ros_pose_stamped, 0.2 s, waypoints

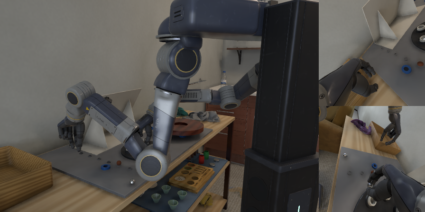R 373 222 87, -5 0 -100, -2 100 1, 13, tips 15 32 124, 23 60 125, 6 60 125, -10 40 58, -21 41 53. L 343 481 139, 0 0 -100, -97 -26 0, 25, tips 14 -26 125, 23 -67 126, 7 -67 126, -9 -40 66, -21 -39 59. Base. Camera -508 521 455, 90 -39 -20, -39 -92 1
right_pose: {position: {x: 0.3731, y: 0.2221, z: 0.0869}, orientation: {x: 0.010, y: -1.000, z: -0.002, w: 0.027}}
right_gripper: {position: 0.0134}
right_thumb: {thumb_x: 0.0153, thumb_y: 0.0318, thumb_z: 0.1241}
right_index: {index_x: 0.0235, index_y: 0.0603, index_z: 0.1250}
right_middle: {middle_x: 0.0064, middle_y: 0.0600, middle_z: 0.1253}
right_ring: {ring_x: -0.0096, ring_y: 0.0401, ring_z: 0.0581}
right_little: {little_x: -0.0214, little_y: 0.0405, little_z: 0.0529}
left_pose: {position: {x: 0.3434, y: 0.4806, z: 0.1386}, orientation: {x: -0.794, y: 0.608, z: 0.002, w: 0.001}}
left_gripper: {position: 0.0254}
left_thumb: {thumb_x: 0.0144, thumb_y: -0.0264, thumb_z: 0.1246}
left_index: {index_x: 0.0233, index_y: -0.0667, index_z: 0.1256}
left_middle: {middle_x: 0.0067, middle_y: -0.0668, middle_z: 0.1255}
left_ring: {ring_x: -0.0095, ring_y: -0.0401, ring_z: 0.0658}
left_little: {little_x: -0.0209, little_y: -0.0388, little_z: 0.0594}
base: {forward: 0.0000, left: 0.0000, turn_left: 0.000}

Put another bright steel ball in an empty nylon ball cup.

right_pose: {position: {x: 0.4029, y: 0.2067, z: 0.0811}, orientation: {x: -0.027, y: -1.000, z: -0.001, w: 0.008}}
right_gripper: {position: 0.0000}
right_thumb: {thumb_x: 0.0154, thumb_y: 0.0392, thumb_z: 0.1221}
right_index: {index_x: 0.0230, index_y: 0.0572, index_z: 0.1237}
right_middle: {middle_x: 0.0064, middle_y: 0.0562, middle_z: 0.1235}
right_ring: {ring_x: -0.0096, ring_y: 0.0410, ring_z: 0.0571}
right_little: {little_x: -0.0212, little_y: 0.0409, little_z: 0.0519}
left_pose: {position: {x: 0.3430, y: 0.4809, z: 0.1383}, orientation: {x: -0.794, y: 0.608, z: 0.002, w: 0.001}}
left_thumb: {thumb_x: 0.0145, thumb_y: -0.0264, thumb_z: 0.1246}
left_ring: {ring_x: -0.0095, ring_y: -0.0403, ring_z: 0.0657}
left_little: {little_x: -0.0207, little_y: -0.0387, little_z: 0.0594}
